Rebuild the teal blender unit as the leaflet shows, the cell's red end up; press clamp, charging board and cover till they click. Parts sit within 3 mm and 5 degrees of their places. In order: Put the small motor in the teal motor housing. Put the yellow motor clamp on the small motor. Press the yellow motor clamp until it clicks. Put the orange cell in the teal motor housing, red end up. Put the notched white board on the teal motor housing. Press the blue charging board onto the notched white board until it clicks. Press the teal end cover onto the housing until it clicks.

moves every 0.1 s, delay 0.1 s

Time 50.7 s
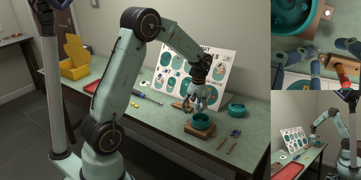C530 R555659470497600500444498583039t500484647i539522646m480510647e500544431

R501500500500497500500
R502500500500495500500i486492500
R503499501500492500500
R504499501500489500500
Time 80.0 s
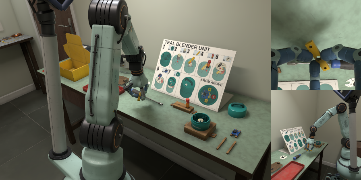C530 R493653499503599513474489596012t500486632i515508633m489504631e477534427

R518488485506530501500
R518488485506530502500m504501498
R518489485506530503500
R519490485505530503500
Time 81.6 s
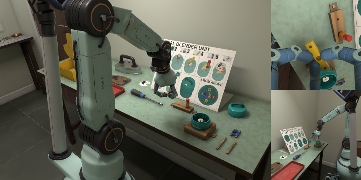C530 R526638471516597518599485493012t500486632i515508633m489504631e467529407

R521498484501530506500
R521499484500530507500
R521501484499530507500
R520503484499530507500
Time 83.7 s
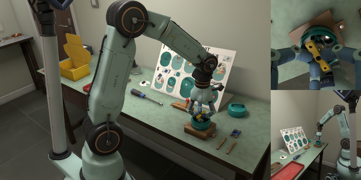C530 R554651448498600502479501402012t500486632i515508632m490504631e490536421

R500504499
R501505500501500500500
R500505500501500500500
R500505500501500500500
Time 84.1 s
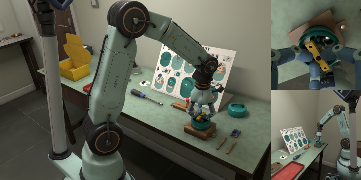C530 R554652447497600503479502402012t500486632i515508632m490504631e491536421

R500504500
R500504500
hold
R500501500
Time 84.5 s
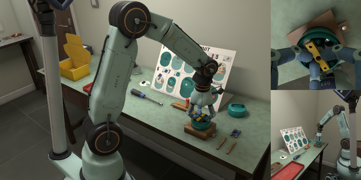C530 R554654447497600504479503402012t500486632i515508632m490504631e492537421

hold
hold
Rt500501500i497498499m502500499
Rt500501500i499500500m501500500
Rt500498500i502501500m498501500
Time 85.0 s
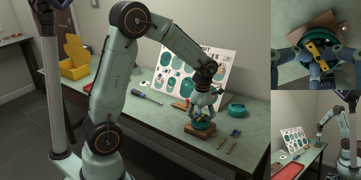C530 R554654447497600504479503402012t500486632i515508632m489504631e492537421

Rt500495500i504502500m496503500
hold
hold
Ri502501500
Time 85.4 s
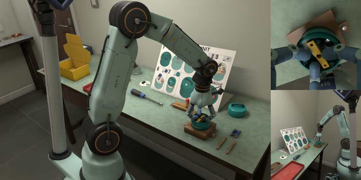C530 R554654447497600504479503402020t500481632i518510632m486506631e492537421

Ri502501500
R500499500
R500495500i501501500
R500494500i499500500m498502500
Ri498499500
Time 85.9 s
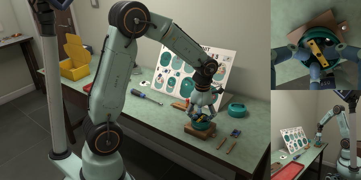C530 R554653447497600504479503402023t500481632i520511632m485506632e492537421

Rm498503501
hold
hold
R501500500t500505501i496498501m504498501
R501499499
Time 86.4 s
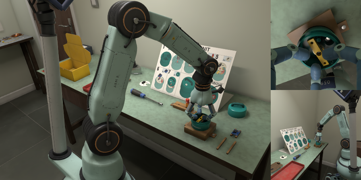C530 R554653447497600504479503402023t500481632i518510632m483509632e492536421

R501499499m504498500
R501500499t500504500i495498500m505497500
R501500499t500504500i495497500m505497500
R501500499t500504500i495497500m505497500
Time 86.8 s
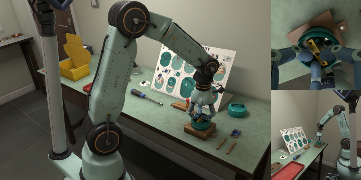C530 R554653447497600504479503402012t500487633i513508633m488507633e492537421

R501499499t500505500i495497500m505497500
R502500499t500505500i495497500m505497500
R501502499t500505500i495497500m505498500
R500505500t500501499i498499499m502499499
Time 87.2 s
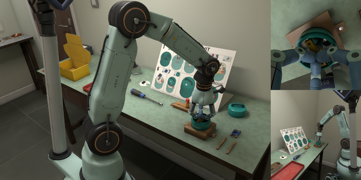C530 R555653447497600504479503402000t500492633i508504634m493504634e492537421

R500505500t500503497i496498496m505497496
R500505500t500504497i495497496
R500506500t500504498m505497497
R500507500
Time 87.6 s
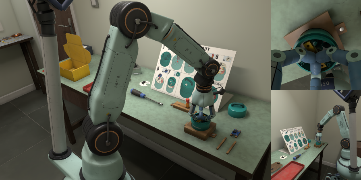C530 R555654446497600504479503402000t500493632i507504633m494503633e493537421

R500509500t500505498i493497496m507496496
R500511500
hold
hold
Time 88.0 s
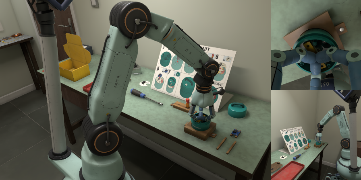C530 R555654446498600504479503402000t500493632i507504632m494503632e493537421

R500507500
R500503500
R500501500
R500499500
R500498500
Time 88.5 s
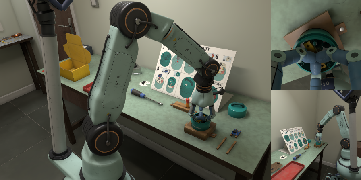C530 R555654446497600504479503402000t500493633i507504633m494503633e493537421

R500499500
hold
hold
R500492500500499500500t500503498i495497497m505497496
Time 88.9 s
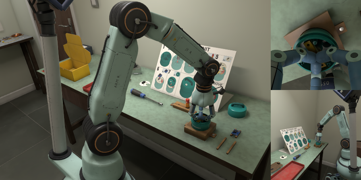C530 R555654446497600504479503402000t500493633i507504633m494504634e493537421

R500483501500498500500t500496499i502501498m498501498
R499477507500492500500t500488501i509505499m490506499
R498475514500484499500t500486501i511507499m487507499
R496475526500477499500t500489500i510506501m489506500
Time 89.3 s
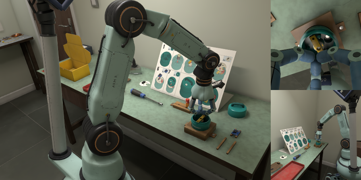C530 R554646448497600504488503401009t500486633i511506632m490506632e490536420

R494478536500474499500
R493485542499473499500
R492493545499473499500
R492502545500473499500
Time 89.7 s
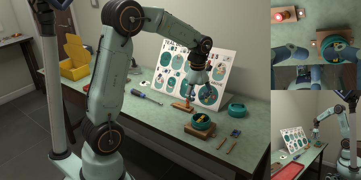C530 R552638464498600501527502404027t500478633i518511633m482511632e487535422

R492510542501474499500
R494515535501477499500
R495517528500480500500
R497518520500484500500
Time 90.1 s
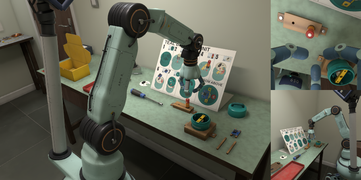C530 R549642482499600500561501421027t500478633i519511633m481511632e492539429

R498517512500488499500
R499512506501492499500
R500508502501495500500
hold
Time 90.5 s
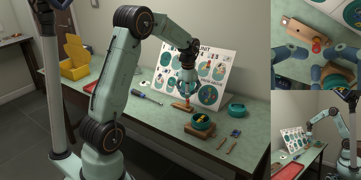C530 R549649486500600500573500432027t500478633i519511633m481511632e495542434

hold
hold
R500503499
R500508499
R500512500
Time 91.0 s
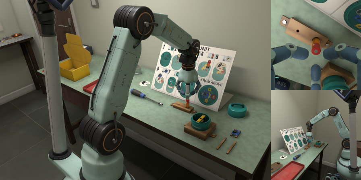C530 R549650486500600500574501432027t500478633i519511633m481511632e495543434

R500514500
R500513500
R500510500
R500507500
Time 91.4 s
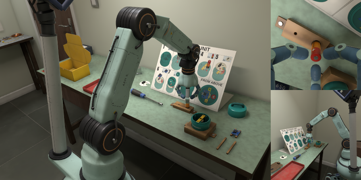C530 R549656486500600500574501432027t500478633i519511633m481511632e497544436

R500504500
hold
hold
hold
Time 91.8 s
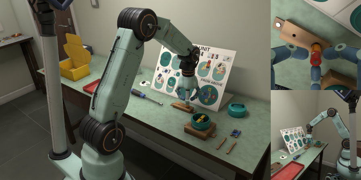C530 R549657486500600500574501432027t500478633i519511633m481511632e498545437

Rt500506500i496497500m504498500
hold
Ri495497500m504498500
Rt500504500i495497500m504498500
Rt500504500i495498500m504498500
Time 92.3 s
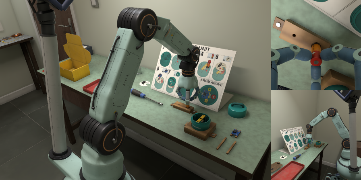C530 R549657486500600500574501432017t500484633i515508633m485509632e498545437

Rt500499500i499500500m502499500
Rt500500498i497498497m502498498
R500501500t500502497i494497495m505497496
Rt500505496i492496494m507496494
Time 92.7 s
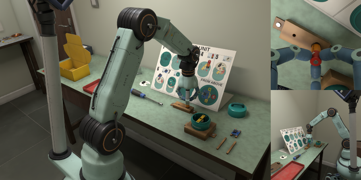C530 R549657486500600500574501432015t500484632i513507633m486508633e498545437

Rt500503498i495498497m504498497
hold
Rt500502499i496498498
hold
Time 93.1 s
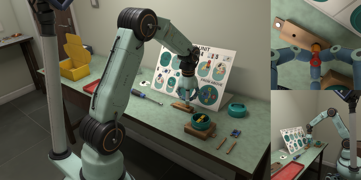C530 R549657486500600500574501432014t500485631i513507632m486507632e498545437

hold
R500491500
R500481499
R501472494
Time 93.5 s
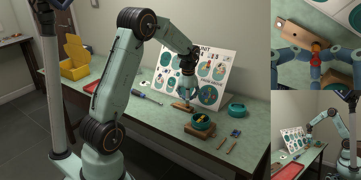C530 R549655486500600501574501432014t500485632i513507632m486507632e497544436

R503466488499500500500
R506465477
R509467467t500503499i495497497m505498498
R511471460i494497496m506498497
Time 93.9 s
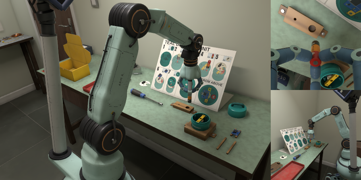C530 R551640479500600500574500432014t500485632i513507632m486507632e492539430

R511477456t500504498i494496496m507497496
R512484454
R512492452499500501500
R511502456
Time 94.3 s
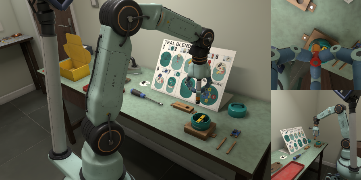C530 R555631459500600500574501432014t500485632i513506632m487507632e486535421

R510510463
R508515473
R505517483
R502515491
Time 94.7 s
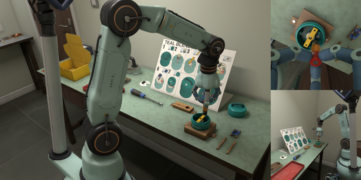C530 R559636444499600500574501432014t500485632i513506632m487507632e486534418

R501510497
R500505499
R500502500499500500500
R500500500
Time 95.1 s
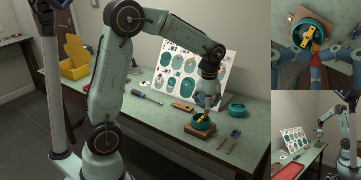C530 R559640443499600499574500432014t500485632i513506632m487507632e488535419

hold
R500500500
R500503500
R500507500501500500500
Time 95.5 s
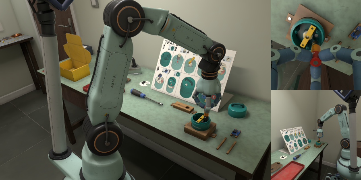C530 R559640443499600499574500432014t500485632i513506632m487507632e489535419

R500509500
R500511499
R500513500
R500514500
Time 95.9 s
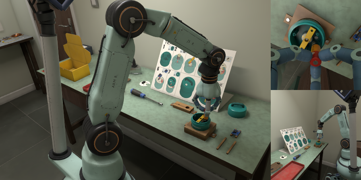C530 R559645443499600500574501432014t500485632i513506632m487507632e491536419

R500514500
R500512500501500499500
R500509500
R500507500500500500500
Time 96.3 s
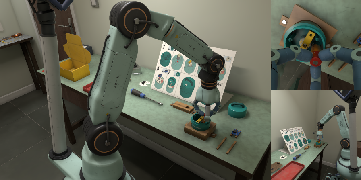C530 R559650443499600500574501432014t500485632i513506632m487507632e493537420

R500506500
R500504500
hold
hold
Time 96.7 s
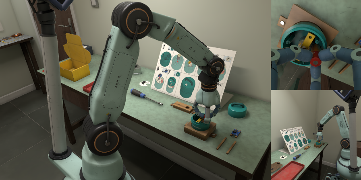C530 R559652443499600500574501432014t500485632i513506632m487507632e494537421

Rt500503498i495498497m504497497
R500499500t500501499i498499499m501499499
Rt500499500i501500500m499501500
R500498500t500497500i503501500m498502500
R500494500t500496500i503502500m497502500
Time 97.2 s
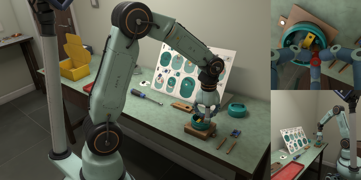C530 R559652443499600500574501432015t500484632i513507632m486507632e494537421

R500491500t500497500m498501500
R500491500i502502500
R500492500m499501500
R500495500
